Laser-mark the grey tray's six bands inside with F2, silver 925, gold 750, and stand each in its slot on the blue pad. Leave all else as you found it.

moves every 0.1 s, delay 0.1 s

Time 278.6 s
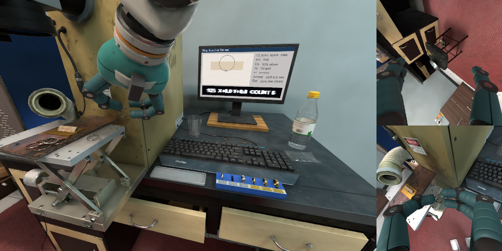C523 R466524319451569553586531540012t500484629i512511629m488515631e549444323 L430613178460557572473568432126t500575645i512426647m488426647e482517107 E466523

R526515536501487507500
R523517527507486506500
R518517517511487505500
R514516508513488504500
R511515502514489504500
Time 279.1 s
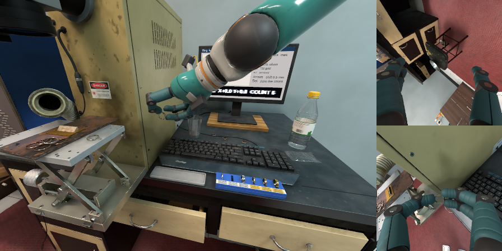C523 R478531335433561543571538559012t500484629i512511629m488515631e580454320 L430613178460557572473568432126t500575645i512426647m488426647e482517107 E466523

R510514498515490504500
R512514496515490503500
R515514495514489502500
R520514495514489501500
R525515494514488500500
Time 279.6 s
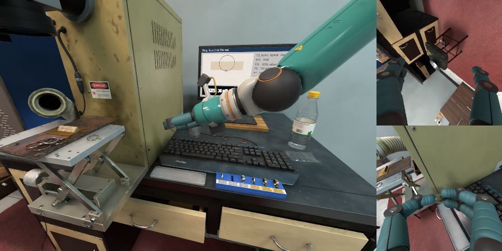C523 R486540334420544541553521582012t500484629i512511629m488516631e589465318 L430613178460557572473568432126t500575645i512426647m488426647e482517107 E466523

R530516492514488499500
R534516491514488499500
R537516491513487498500e519499487
R541516490513487497500e516495488
R543516490513487496500
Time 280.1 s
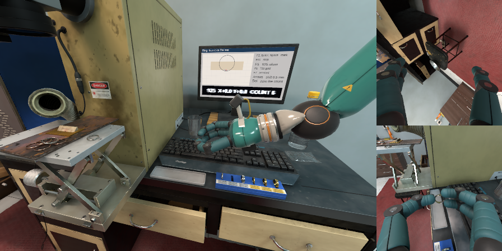C523 R503548330412536532533497594012t500484629i512511629m488516631e601469311 L430613178460557572473568432126t500575645i512426647m488426647e482517107 E466523

R543516489512487496500
R539516490510489497500
R532517492509491497500
R520520495506493498500
R508521498
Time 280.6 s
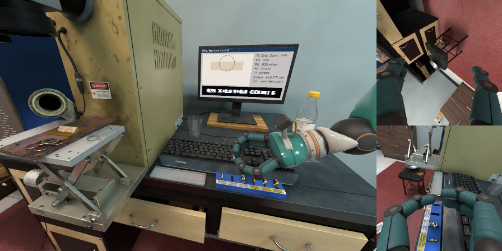C523 R531556327409536520511475596012t500484629i512511629m488516631e614466309 L437611180459557572474568431126t500575645i512426647m488426647e490515109 E466523

R502521500
R500518500
R500510500
R500503500
Rt500503499m500494497
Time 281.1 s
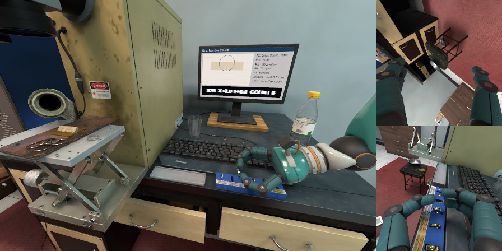C523 R527567324408536518508473596012t500484629i512511629m488516631e605475309 L430613178460557572473568431126t500575645i512426647m488426647e482517107 E466523

hold
hold
hold
hold
R497502502501502498500
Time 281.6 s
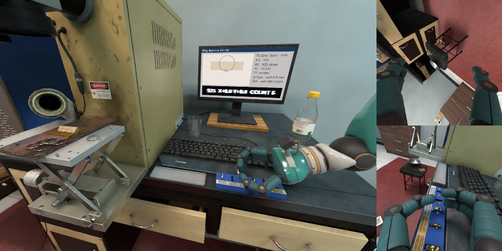C523 R534565326408536518508473596012t500484630i512511629m488515631e611473312 L437611180459557572474568431126t500575645i512426647m488426647e490515109 E466523

R494504502501503496500
R493505502501503495500
R494504502501503495500
R495504501501502497500
R496504501
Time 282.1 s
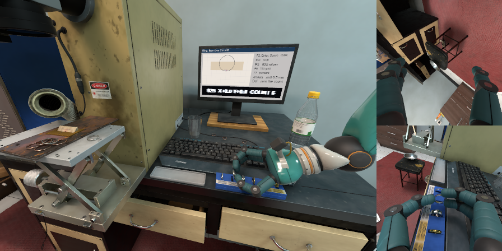C523 R531567327412542523510471595012t500484630i512511629m488515631e611473312 L437611180459557572474568431126t500575645i512426647m488426647e490515109 E466523

R498503500
R499502500
R499502500
hold
hold
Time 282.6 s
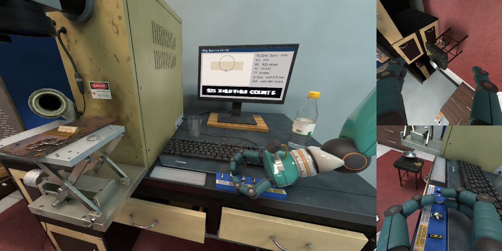C523 R530569328412542523511470595012t500484630i512511629m488515631e610475312 L437611180459557572474568431126t500575645i512426647m488426647e490515109 E466523

hold
hold
hold
R499501500
hold
R500502500
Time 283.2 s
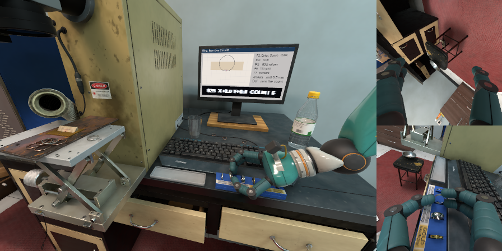C523 R529569328412542523511470595012t500484630i512511629m488515631e610475313 L437611180459557572474568431126t500575645i512426647m488426647e490515109 E466523

hold
R501501500
R502501500
R503501500
R503501499
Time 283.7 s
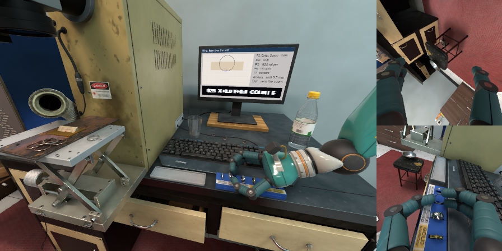C523 R530569328412542523511470595012t500484630i512511629m488515631e610475313 L437611180459557572474568431126t500575645i512426647m488426647e490515109 E466523

R503500499
hold
hold
Rt500503498m500497499
Rt500502499i500499500
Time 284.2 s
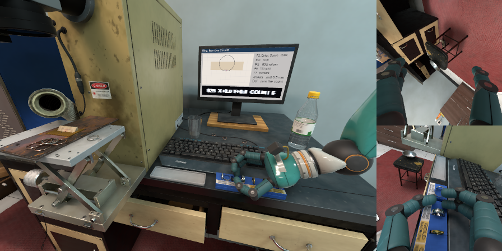C523 R531570327413543523511470595007t500487628i512511629m488510628e610475312 L437611180459557572474568431126t500575645i512426647m488426647e490515109 E466523

Rt500498501i500502502m500502502
Rt500500501i500500501m500500501
Rt500499501i500501501m500501501
Rt500500501
Rt500495501i500505501m500505501
Rt500494501i500506501m500507501
hold
Rt500497500i500503500
hold
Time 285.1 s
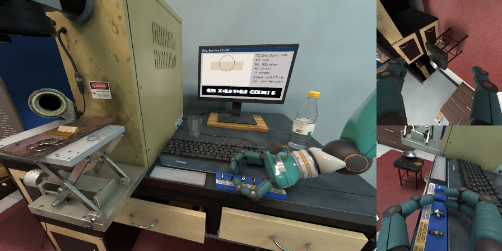C523 R531569327412542523511470595018t500482630i512517631m488517631e610475312 L437611180459557572474568431126t500575645i512426647m488426647e490515109 E466523

hold
hold
R501496500
R501492500
R502488499
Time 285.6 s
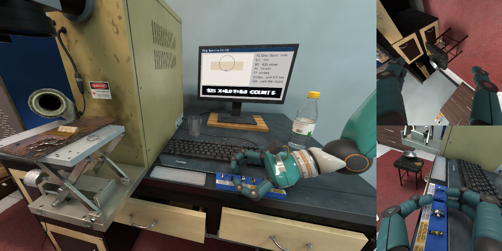C523 R531569327412542523511470595021t500481630i512518631m488518631e611475312 L437611180459557572474568431126t500575645i512426647m488426647e490515109 E466523

R504487499
R505487499
R505488499
R503493500
hold
